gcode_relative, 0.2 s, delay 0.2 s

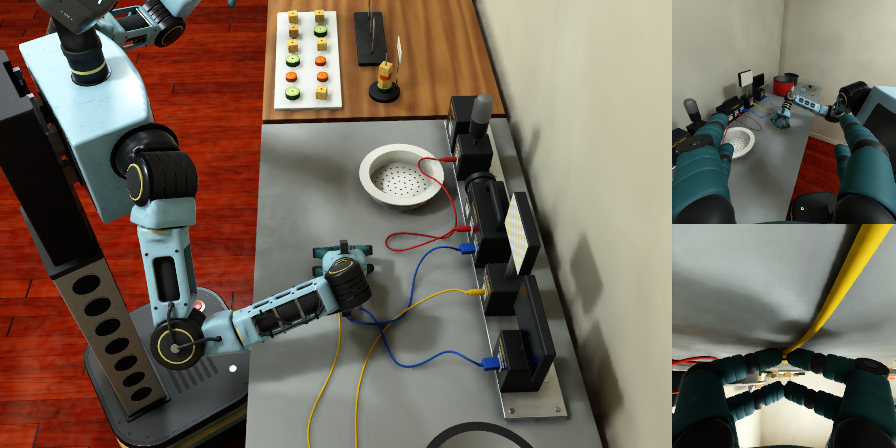R 358 -345 873, 37 67 -64, -88 48 0, 3, tips 19 -9 108, 19 10 108, -19 6 107, -19 -7 107. L 431 65 1239, -18 -96 -22, -98 16 11, 112, tips 19 66 131, 19 -66 131, -19 -66 131, -19 66 131. Base. Camera -92 -1047 1981, 34 54 -77, 85 -53 0

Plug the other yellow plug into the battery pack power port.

T1 G91 G1 X0.0 Y0.0 Z2.1 A0.0 B0.0 C0.0 S0.0
